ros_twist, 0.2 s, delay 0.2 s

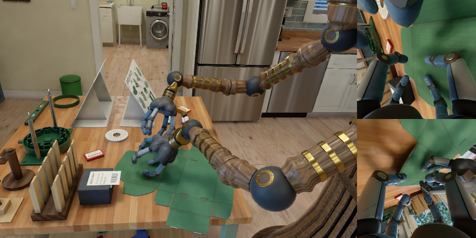R 777 -237 107, 29 61 -74, 33 67 67, 73, tips 0 -48 180, 45 0 179, 0 45 179, -45 0 179. L 807 -114 40, 69 -15 -71, -64 -59 -50, 68, tips 0 43 178, 44 0 179, 0 -44 179, -42 1 178. Base. Camera 663 789 748, 0 -88 -48, -100 -3 5

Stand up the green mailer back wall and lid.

right_twist: {linear: {x: -0.011, y: -0.033, z: -0.004}, angular: {x: 0.17, y: 0.43, z: -0.39}}
right_gripper: {position: 0.070}
right_thumb: {thumb_x: 0.000, thumb_y: 0.022, thumb_z: -0.003}
right_index: {index_x: 0.000, index_y: 0.000, index_z: 0.000}
right_middle: {middle_x: 0.000, middle_y: 0.000, middle_z: 0.000}
right_ring: {ring_x: 0.000, ring_y: 0.000, ring_z: 0.000}
left_twist: {linear: {x: 0.000, y: -0.002, z: 0.000}, angular: {x: 0.00, y: 0.00, z: 0.00}}
left_gripper: {position: 0.089}
left_thumb: {thumb_x: 0.000, thumb_y: 0.000, thumb_z: 0.000}
left_index: {index_x: 0.000, index_y: 0.000, index_z: 0.000}
left_middle: {middle_x: 0.000, middle_y: 0.000, middle_z: 0.000}
left_ring: {ring_x: -0.005, ring_y: -0.003, ring_z: 0.000}
cmd_vel: {linear: {x: 0.000, y: 0.000}, angular: {z: 0.00}}
